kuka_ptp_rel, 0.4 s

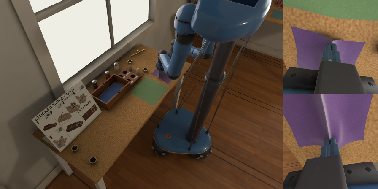R joints 14 -14 100 0 -86 -100, 334 -278 804, 0 0 -100, 100 -6 0, 2. L joints -47 7 78 0 -84 134, 348 -74 804, 0 0 -100, 100 -6 0, 2. Torso joints 786. Base. Camera -270 1187 2050, 37 -57 -74, -83 -55 1

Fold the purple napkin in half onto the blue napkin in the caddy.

R: PTP_REL {A1 -0.09, A2 -0.86, A3 8.66, A4 0.01, A5 -7.80, A6 0.11}
R: GRIP(0.0)
L: PTP_REL {A1 0.08, A2 -0.90, A3 9.15, A4 0.10, A5 -8.41, A6 0.18}
L: GRIP(0.0)
